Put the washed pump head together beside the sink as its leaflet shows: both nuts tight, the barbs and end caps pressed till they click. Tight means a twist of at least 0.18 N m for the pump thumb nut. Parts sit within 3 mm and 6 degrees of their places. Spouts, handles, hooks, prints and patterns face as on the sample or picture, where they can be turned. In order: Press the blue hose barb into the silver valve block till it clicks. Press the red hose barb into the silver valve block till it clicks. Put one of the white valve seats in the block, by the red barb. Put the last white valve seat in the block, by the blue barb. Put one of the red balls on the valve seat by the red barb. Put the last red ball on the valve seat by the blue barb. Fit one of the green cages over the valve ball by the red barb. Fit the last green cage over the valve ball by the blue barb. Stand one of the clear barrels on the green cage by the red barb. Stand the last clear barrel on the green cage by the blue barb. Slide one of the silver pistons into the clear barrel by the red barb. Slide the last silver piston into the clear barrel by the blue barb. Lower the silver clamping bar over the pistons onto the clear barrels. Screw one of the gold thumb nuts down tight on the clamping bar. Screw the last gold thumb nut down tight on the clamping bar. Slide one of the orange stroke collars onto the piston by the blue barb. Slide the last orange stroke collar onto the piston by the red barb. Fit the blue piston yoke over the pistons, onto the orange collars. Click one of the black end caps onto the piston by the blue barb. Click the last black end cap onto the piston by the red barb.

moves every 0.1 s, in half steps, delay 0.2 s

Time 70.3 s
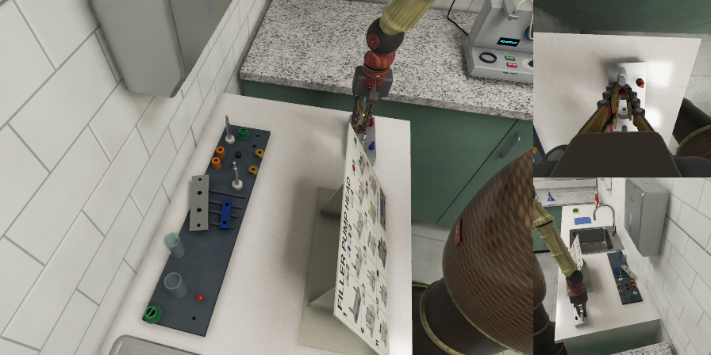C553 R565679430500600500599500485013e597518391

R503496495
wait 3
R503496499
hold
hold
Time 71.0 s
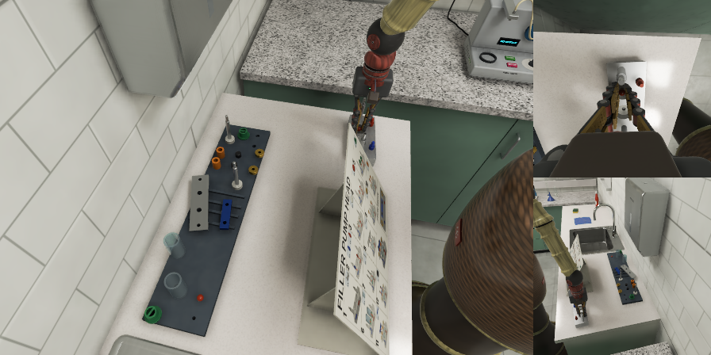C553 R565679430500600500599500485013e597518391

hold
R501496498500500500503
hold
hold
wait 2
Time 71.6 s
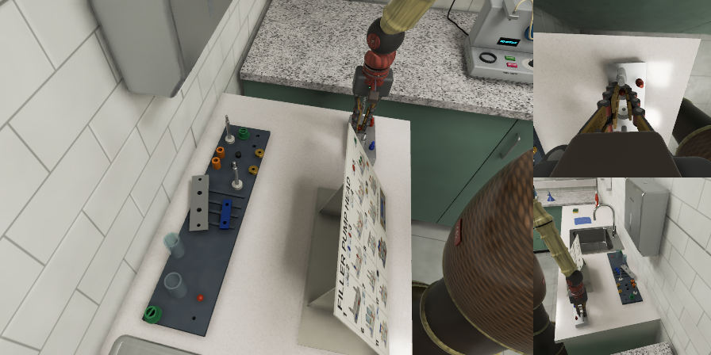C553 R565679430500600500599500485013e597518391

hold
hold
R500492496500494500500
R499488493500488500500
R495486488500478500500
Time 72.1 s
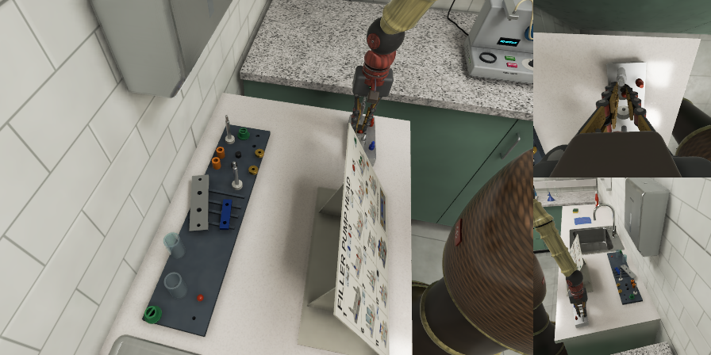C553 R565679430500600500599500485016e597518391

R494490486500470500500
R492494485502466501500
R492498485502468501500
R496504487500478500500
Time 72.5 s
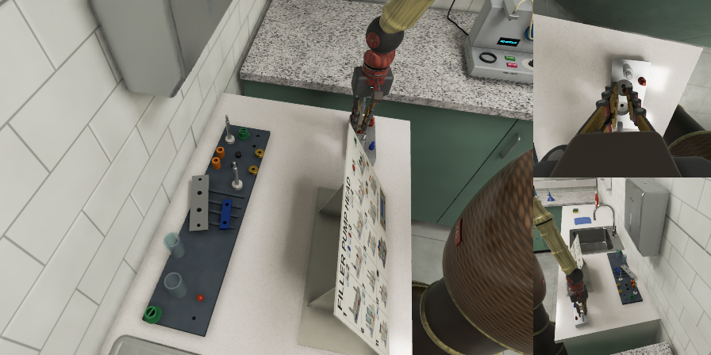C553 R564678428500600500600500502016e597517389

R497506492500486500500
hold
R500498500
R500498500
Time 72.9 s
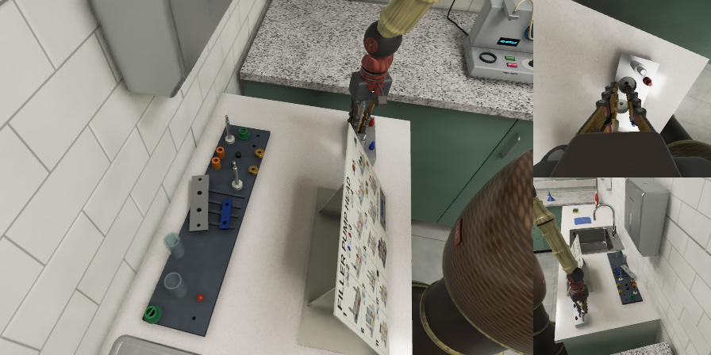C553 R563679426500600500599500517016e596517389

R498498504
R497498505
R497498505
R497498505
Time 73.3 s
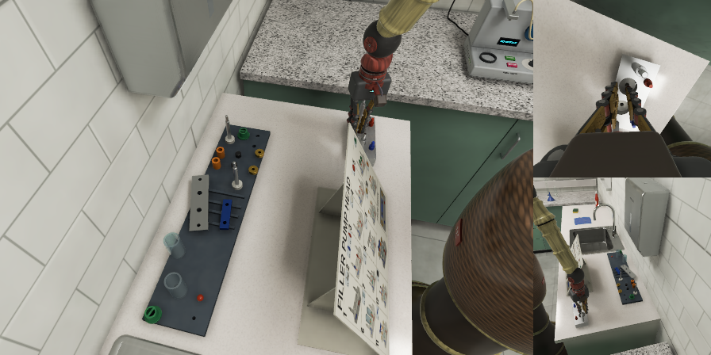C553 R562679427500600500599500517016e595517389

R498498504
R498498504
R499498502
R499498502
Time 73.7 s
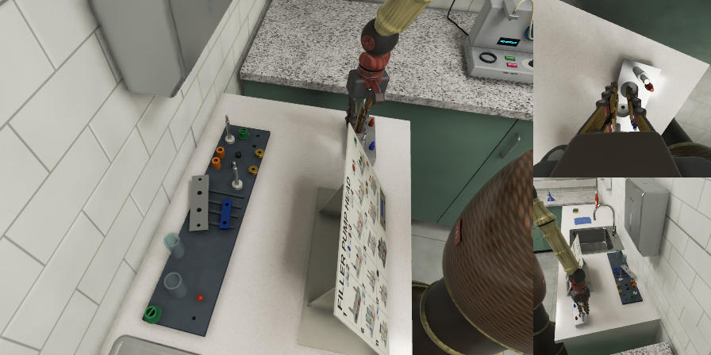C553 R562679429500600500599500516016e595518389

hold
R500494500
R503488499500500500508
R505482498
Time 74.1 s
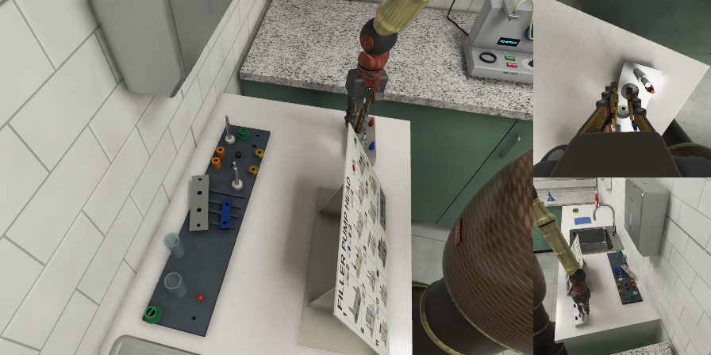C553 R561679430500600500599500516016e595518390

R508476497
R513472497
R517470497
R517478497
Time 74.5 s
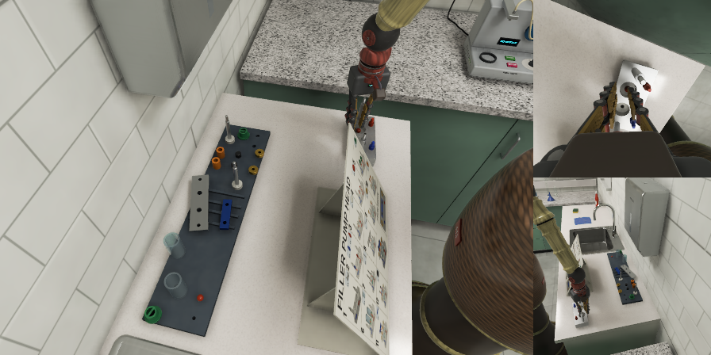C553 R562675430500600500599500516024e597515389

R514488498
R508496497
hold
hold
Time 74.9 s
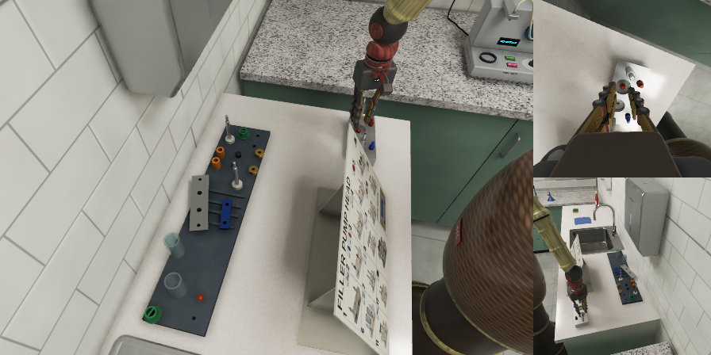C553 R565673430500600500599500516024e599513388

hold
hold
R492488489
R479480480
R457466465500496500500
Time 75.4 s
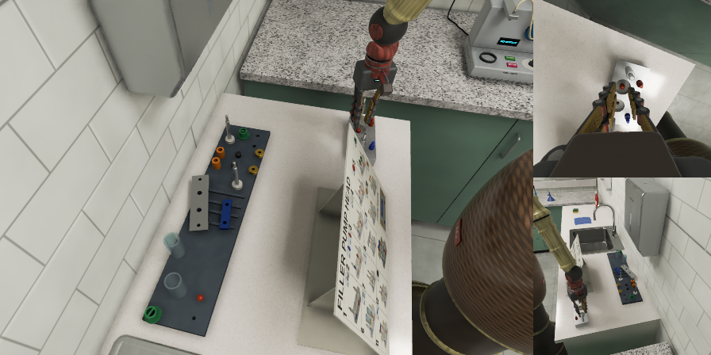C553 R565673430500600500599500516024e599513388

R442456451500492500500
R426450438500490500500
R419452430499486502500
R417460425499484502500
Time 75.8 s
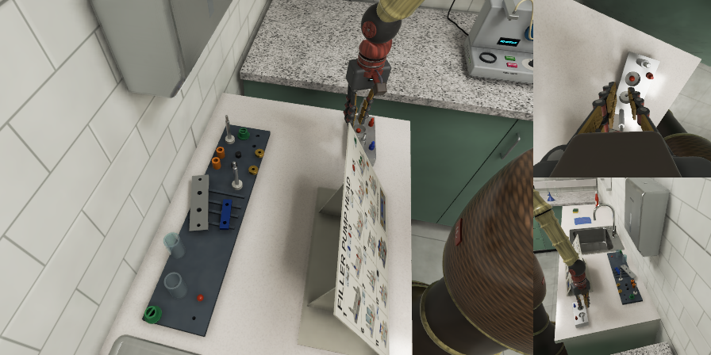C553 R558668424500600500598500519024e596510382

R416466422499482502500
R416478418500482500500
R418486414499482502500
R419496412497484501500
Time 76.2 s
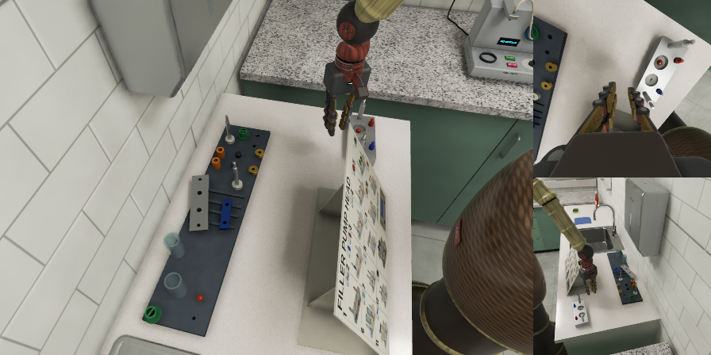C553 R541660409500600501596500529024e590506371

R421500411497484501500
R425506409499484502500
R429508406499482502500
R432510403499482502500
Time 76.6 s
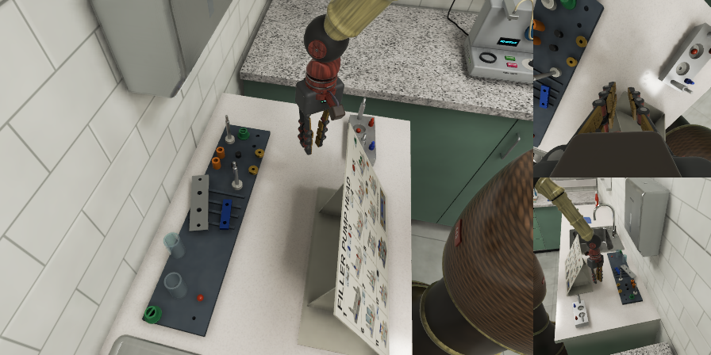C553 R524659392501600500592499540024e582507362

R432510403499482502500
R435514402499484502500
R437514403497484501500
R439514402497482501500
